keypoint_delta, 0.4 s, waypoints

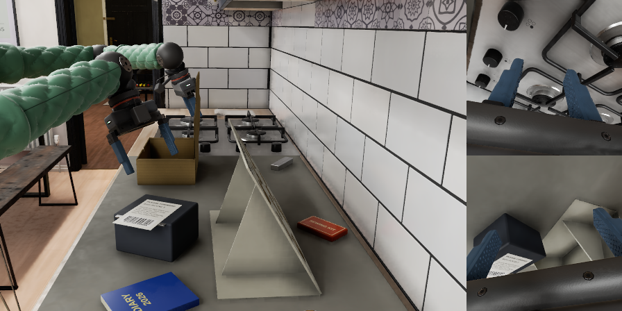R -176 285 940, 42 88 -21, 69 -16 71, 110. L -125 290 1502, 38 92 8, -39 8 92, 49. Base. Camera 414, 0 28 96, 100 -1 0

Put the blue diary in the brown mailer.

R508494429447513532500503454 L624493477460510494484510507 B500500500
